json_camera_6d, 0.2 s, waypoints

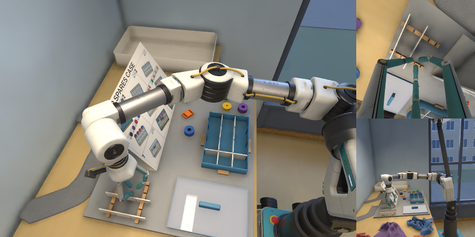R -148 230 757, 5 61 79, 20 -78 59, 17, tips 0 -14 199, 13 8 200, -13 8 200. Base. Camera 816, -3 -61 -79
{"arm": {"position": [-0.148, 0.230, 0.757], "rotation": [-0.979, -0.130, 0.160, 0.200, -0.779, 0.594], "gripper": 0.017, "thumb": [0.000, -0.014, 0.199], "index": [0.013, 0.008, 0.200], "middle": [-0.013, 0.008, 0.200]}, "base": [0.000, 0.000, 0.000]}

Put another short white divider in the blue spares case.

{"arm": {"position": [-0.172, 0.242, 0.755], "rotation": [-0.979, -0.137, 0.148, 0.199, -0.778, 0.596], "gripper": 0.017, "thumb": [0.000, -0.014, 0.199], "index": [0.014, 0.007, 0.199], "middle": [-0.013, 0.008, 0.200]}, "base": [0.000, 0.000, 0.000]}
